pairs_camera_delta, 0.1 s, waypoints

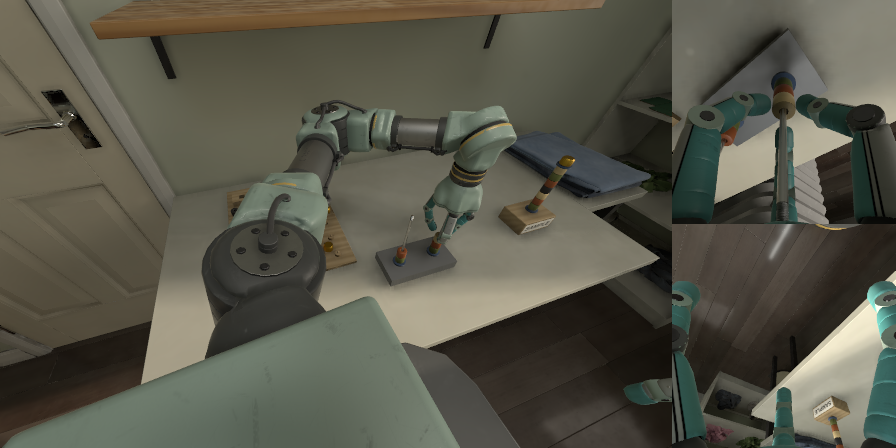R 408 188 265, 0 70 72, -38 -66 64, 142, tips 0 -82 147, 71 41 147, -71 41 147. L 249 16 601, 0 70 72, 98 -13 13, 27, tips 0 21 146, 19 -11 147, -19 -11 146. Base. Head 67 46. Camera 550, 0 -70 -72

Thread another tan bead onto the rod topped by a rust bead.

R: position x=+0 y=+0 z=+1 rotation rx=+0.1 ry=+0.0 rz=+0.0 | L: position x=+0 y=-13 z=-13 rotation rx=+0.1 ry=+0.7 rz=+0.5 grip=+1 thumb thumb_x=+0 thumb_y=+1 thumb_z=+0 index index_x=+1 index_y=-1 index_z=+0 middle middle_x=+0 middle_y=+0 middle_z=+0 | base forward=+1 left=+0 turn_left=+0.0 | head pan=-1.0 tilt=+0.0
